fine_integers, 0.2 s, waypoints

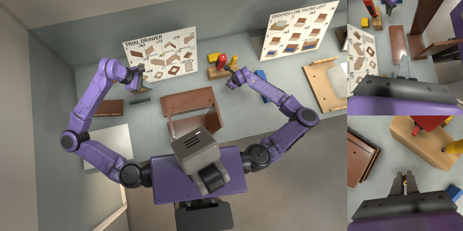R 525 -315 907, 23 7 -97, 74 -65 13, 13. L 444 141 1189, -12 -62 -78, -98 22 -2, 0. Base. Camera 94 71 2008, 24 -2 -97, -13 -99 -1
52493,-31478,90652,28016,12909,3758,1309,44398,14102,118920,15922,-20060,5928,0,0,0,0

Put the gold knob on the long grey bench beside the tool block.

52147,-37302,85115,29514,12317,2657,0,44383,14166,118885,15923,-20062,5922,29,54,-1,-2
